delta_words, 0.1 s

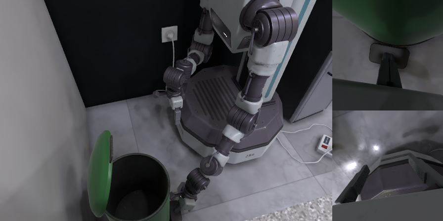R 29 913 759, 0 100 0, -27 0 96, 104. L 31 1143 380, -40 88 -25, -12 22 97, 0. Camera 1157, -1 76 65, 100 1 0

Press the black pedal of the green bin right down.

R right 0 L right 2 up 20 away 1 tipaway 0
